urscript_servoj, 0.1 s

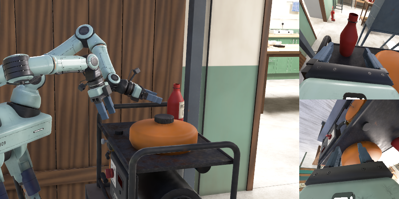R joints 2 60 66 94 96 -73 -102, 424 123 962, 31 18 -93, -11 98 16, 52. L joints 52 31 46 118 34 -64 128, 495 424 980, 72 61 -34, 65 -76 0, 94. Torso joints 331. Camera 1278 -1197 1405, -44 87 -23, 89 46 3
servoj([0.0421, 1.0491, 1.1604, 1.6387, 1.6699, -1.2770, -1.7792]) # right
rq_move(113) # right
servoj([0.9057, 0.5397, 0.7996, 2.0556, 0.5961, -1.1232, 2.2380]) # left
rq_move(1) # left
set_torso([0.331])

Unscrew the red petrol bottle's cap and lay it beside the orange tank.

servoj([0.1509, 0.9652, 1.2017, 1.7774, 1.6232, -1.1988, -1.7333]) # right
servoj([0.9093, 0.4171, 0.8468, 2.0948, 0.8021, -1.0373, 2.1646]) # left
rq_move(0) # left
